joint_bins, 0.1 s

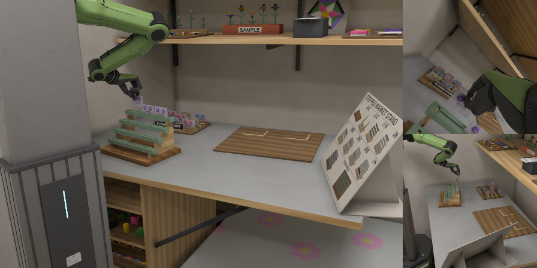R joints -52 72 131 -108 126, 199 -511 215, -12 -41 -90, 18 -90 39, 0, tips 21 46 121, 21 57 125, 5 34 78, -9 33 67. Torso joints 833. Base. Camera -1215 396 559, 71 -64 -30, -68 -74 -3

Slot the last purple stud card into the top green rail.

128 126 129 129 127 0 128 128 128 128 128 128 128 128 128 128 128 128 128 128 128 128
